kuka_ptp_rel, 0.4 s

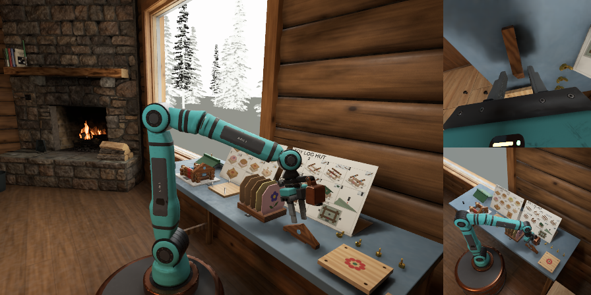R joints 52 -8 118 -16 58 53, 358 -459 79, -4 -32 -94, 99 -13 0, 43. Base. Camera -448 -938 540, 63 74 -21, 76 -64 3

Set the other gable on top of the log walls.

PTP_REL {A1 0.84, A2 1.65, A3 1.80, A4 -0.49, A5 -3.54, A6 0.30}
